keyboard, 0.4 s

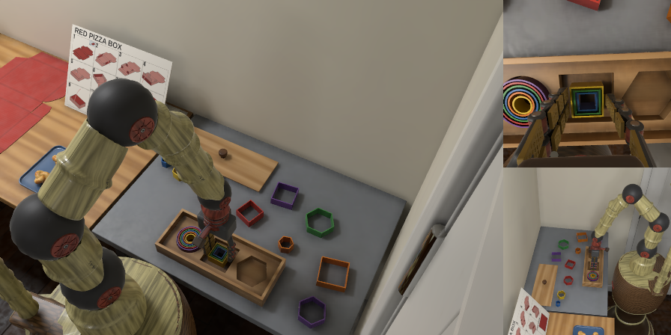R -85 1206 670, 0 100 0, 88 0 -48, 57. Base. Camera 1253, 0 78 63, 100 0 0

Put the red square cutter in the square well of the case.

> d2 r17 w2 x1
